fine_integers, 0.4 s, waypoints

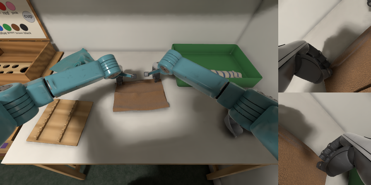R 651 -87 16, 0 0 -100, 100 9 0, 2, tips 17 40 123, 22 56 124, 4 57 124. L 629 98 17, 0 0 -100, -100 -8 0, 1, tips 17 -41 122, 22 -56 124, 4 -58 124. Base. Head 0 52. Camera 165 0 520, 62 0 -78, 0 -100 0
65140,-8728,1614,-21164,-23185,-27,153,1699,3979,12266,2185,5603,12445,418,5662,12385,62923,9806,1658,-23076,21257,-12,139,1709,-4081,12239,2200,-5600,12443,382,-5840,12438,0,0,0,0,9008

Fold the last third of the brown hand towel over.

65042,-8749,1821,-21289,-23144,-134,0,1795,6079,11360,2007,4087,11848,412,4958,12081,62824,9779,1684,-23078,21265,-25,0,1793,-5984,11433,1970,-4098,11842,425,-5003,12146,8,4,0,0,9014
